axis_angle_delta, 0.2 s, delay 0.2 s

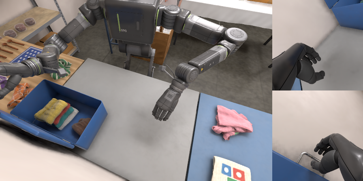R 716 -240 1212, 97 -14 -18, 17 -2 98, 26, tips 15 26 124, 21 68 126, 4 67 125, -13 68 122, -28 70 109. L 519 256 942, 19 -9 -98, -89 42 -21, 30, tips 15 -24 124, 21 -70 125, 4 -69 125, -13 -70 122, -28 -72 109. Base. Camera 785 213 1514, -53 -13 -84, -24 97 0

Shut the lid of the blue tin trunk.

right position: 1.8 -0.3 -0.2; gripper: 2.6; thumb: 0.0 0.0 0.0; index: 0.0 0.0 0.0; middle: 0.0 0.0 0.0; ring: 0.0 0.0 0.0; little: 0.0 0.0 0.0
left position: 0.0 0.0 0.0; gripper: 3.1; thumb: 0.0 0.0 0.0; index: 0.0 -0.1 0.0; middle: 0.0 0.0 0.0; ring: 0.0 0.0 0.0; little: 0.0 0.0 0.0
base: 0.0 0.0 0.0
